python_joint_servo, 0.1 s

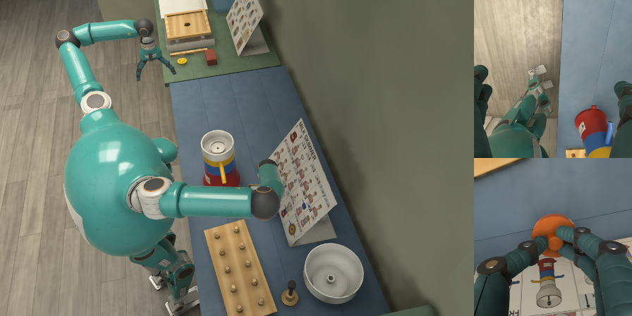R joints 92 68 -107 107 90 -56 -1, 419 -266 76, 0 0 -100, 54 84 0, 9, tips 0 -14 146, 12 12 147, -12 13 147. L joints 96 109 -79 116 -70 91 3, 333 425 321, 0 0 -100, 90 -43 0, 126, tips 0 78 143, 12 -78 145, -12 -78 145. Torso joints 486. Base. Camera -130 -961 1470, 33 54 -78, 83 -56 -4
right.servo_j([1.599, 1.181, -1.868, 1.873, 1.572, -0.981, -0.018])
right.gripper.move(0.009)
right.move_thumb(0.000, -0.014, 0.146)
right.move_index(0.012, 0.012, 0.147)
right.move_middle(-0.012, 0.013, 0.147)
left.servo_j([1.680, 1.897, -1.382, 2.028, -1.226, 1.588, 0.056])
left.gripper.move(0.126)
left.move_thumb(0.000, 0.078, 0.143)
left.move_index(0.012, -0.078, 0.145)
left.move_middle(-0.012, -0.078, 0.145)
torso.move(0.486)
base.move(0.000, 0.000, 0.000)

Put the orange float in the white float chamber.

right.servo_j([1.718, 1.246, -1.854, 1.930, 1.673, -1.070, -0.046])
right.gripper.move(0.000)
right.move_thumb(0.000, -0.009, 0.144)
right.move_index(0.012, 0.010, 0.146)
right.move_middle(-0.012, 0.009, 0.146)
left.servo_j([1.679, 1.897, -1.383, 2.027, -1.227, 1.587, 0.056])
left.move_thumb(0.000, 0.079, 0.144)
left.move_index(0.012, -0.077, 0.145)
left.move_middle(-0.012, -0.077, 0.145)
